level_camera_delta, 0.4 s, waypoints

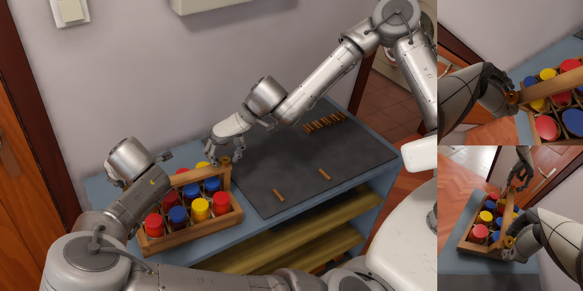R 32 770 780, 1 100 0, -99 1 -15, 38, tips 14 24 134, 26 78 135, 7 78 135, -11 43 71. L -222 768 667, 1 100 0, 59 -1 -81, 38, tips 14 -24 134, 26 -78 135, 7 -78 135, -11 -44 71. Base. Camera 944, 1 68 74, 100 -2 0

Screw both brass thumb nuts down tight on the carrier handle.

R498498502500441501501t500500500m500499500r500500500 L500500501500445500501t500501500i500500500r500500500 B500500500
